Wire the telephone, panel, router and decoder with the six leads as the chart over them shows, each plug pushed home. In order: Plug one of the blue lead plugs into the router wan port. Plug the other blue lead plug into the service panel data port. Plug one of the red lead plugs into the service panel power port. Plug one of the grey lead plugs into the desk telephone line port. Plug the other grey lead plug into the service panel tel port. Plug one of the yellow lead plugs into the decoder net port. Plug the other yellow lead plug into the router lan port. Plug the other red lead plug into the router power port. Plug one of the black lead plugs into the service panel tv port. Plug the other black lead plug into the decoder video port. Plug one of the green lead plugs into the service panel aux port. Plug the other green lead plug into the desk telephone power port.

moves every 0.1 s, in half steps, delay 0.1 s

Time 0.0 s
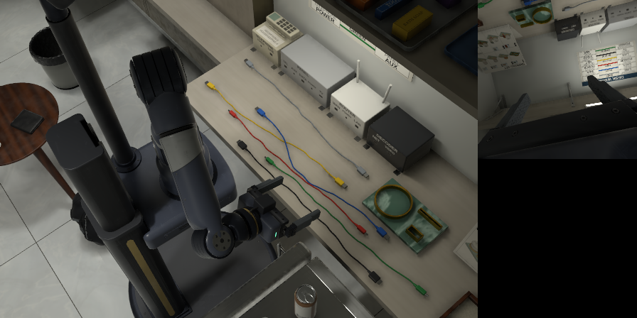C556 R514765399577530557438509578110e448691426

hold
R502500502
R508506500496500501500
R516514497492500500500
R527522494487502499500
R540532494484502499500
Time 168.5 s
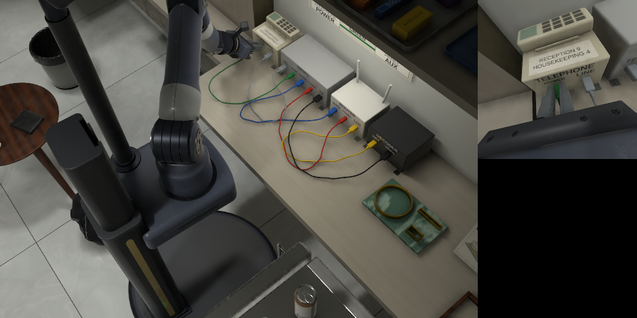C556 R490845597562562549562500422011e449733530

R515496511
R510496506504500499500
R504496501502500500500
R500498498500500500500
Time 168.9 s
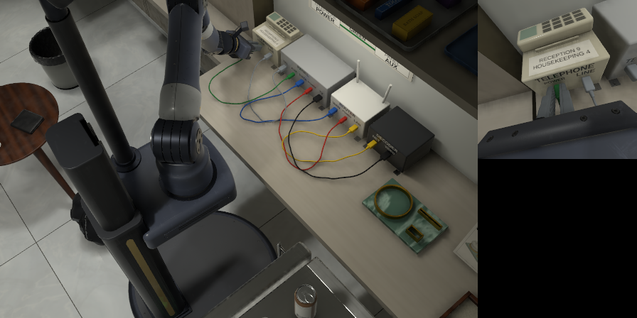C556 R490845597562562549562500422011e449733530

R499498496
hold
hold
R499498496500500500512
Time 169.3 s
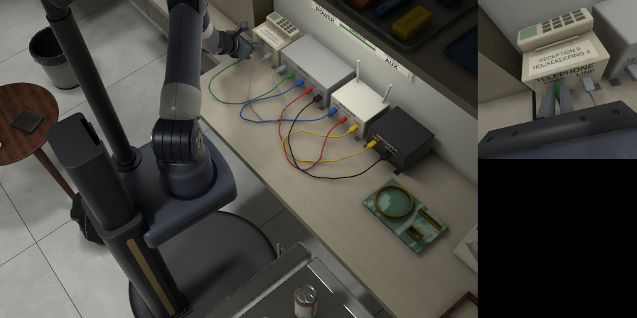C556 R490845597562561549562500422011e449733530

hold
hold
hold
R497492497
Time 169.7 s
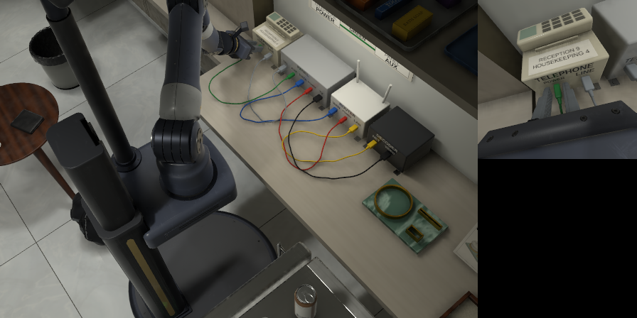C556 R490845596562562549562500422023e449733530

R492480493
R484462485
R472440475
R460426468500500500540
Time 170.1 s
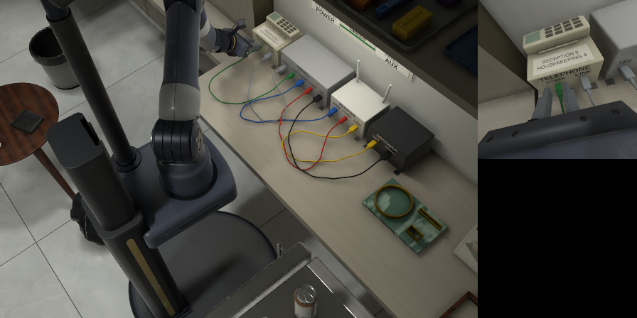C556 R487839594562562549562500422023e447729528

R448420458500500500540
R443424453500500500540
R443436453500502500538
R453452461
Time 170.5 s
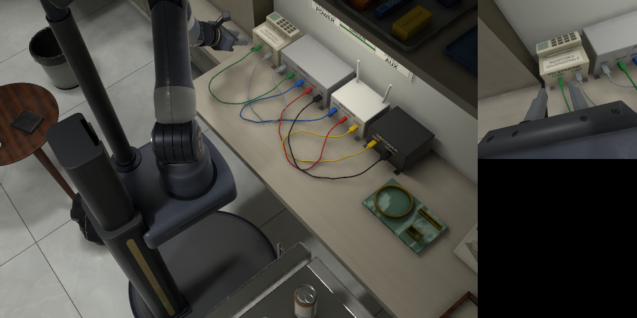C556 R476823586561562549562500422045e441714516

R470470474
R486486484
R494494493
hold
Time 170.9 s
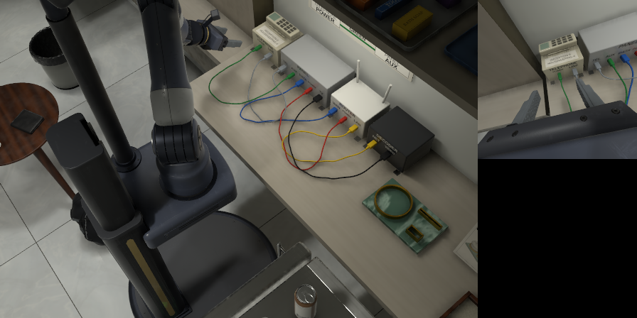C556 R470817581562562549562500421069e436708509

hold
hold
hold
hold
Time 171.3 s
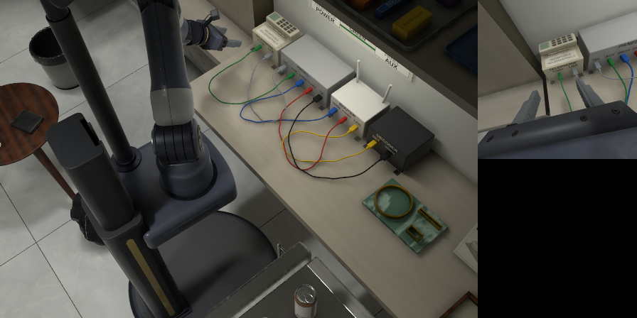C556 R470817581562562549562500421069e436708509

R502498498
hold
hold
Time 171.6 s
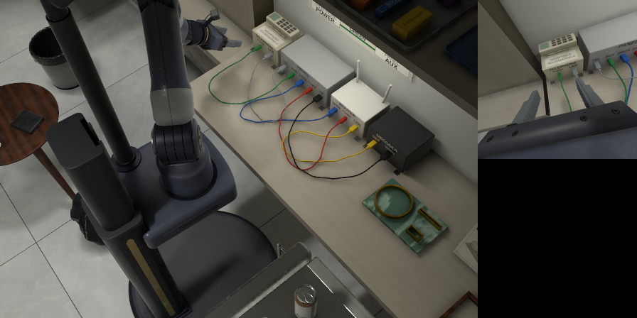C556 R470817581562562549562500421069e436708509

hold
hold
hold
hold
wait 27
done
